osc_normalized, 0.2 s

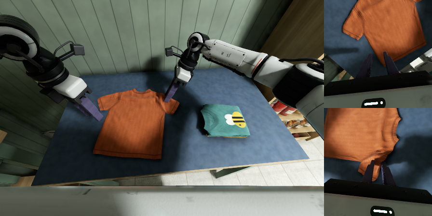R 530 -25 26, -17 39 -90, 97 -9 -23, 25. L 379 239 113, 1 -9 -100, -43 -90 8, 39. Base. Head 0 54. Camera 143 0 481, 58 0 -81, 0 -100 0

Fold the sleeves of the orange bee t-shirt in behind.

[0.023, 0.000, 0.000, 0.001, -0.024, -0.015, 0.61, 0.000, 0.000, 0.000, 0.000, 0.000, 0.000, 0.39, 0.000, 0.000, 0.000, 0.000, 0.000]
